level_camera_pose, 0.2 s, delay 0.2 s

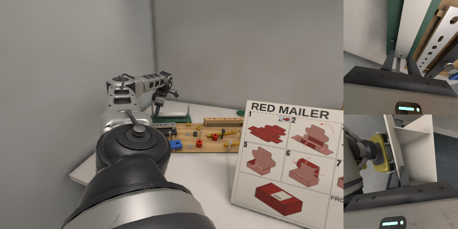R 225 232 -140, -54 81 20, 83 49 25, 3. L -88 354 660, -26 96 0, 0 0 -100, 32. Base. Head 74 29. Camera 406, 0 48 88, 100 0 0
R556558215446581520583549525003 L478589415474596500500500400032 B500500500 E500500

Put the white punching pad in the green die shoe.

R556558215445581520583550525000 L478590415474597500499499400000
